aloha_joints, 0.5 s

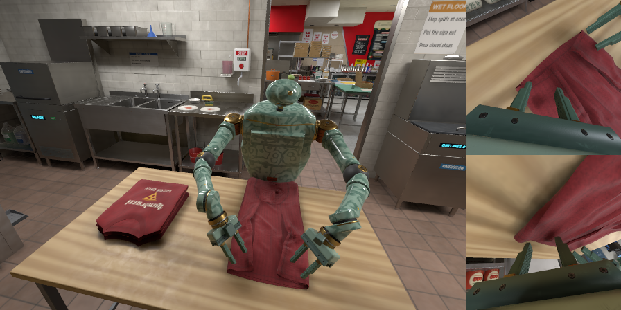R joints 81 18 -62 49 -112 73 123, 716 -97 846, 27 57 -78, -84 53 10, 46. L joints 85 21 -72 50 114 -69 -17, 716 107 842, 27 -55 -79, -83 -55 9, 46. Torso joints 233. Base. Camera 1213 -24 1467, -88 -17 -43, -20 98 2
[1.483, 0.362, -1.256, 0.869, 1.991, -1.203, -0.289, 0.42, 1.420, 0.321, -1.081, 0.861, -1.963, 1.279, 2.148, 0.42, 0.233, 0.000, 0.000, 0.000]

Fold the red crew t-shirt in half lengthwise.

[1.488, 0.184, -1.187, 0.504, 2.032, -1.214, -0.499, 0.42, 1.468, 0.146, -1.045, 0.464, -1.891, 1.256, 1.921, 0.42, 0.233, 0.000, 0.000, 0.000]
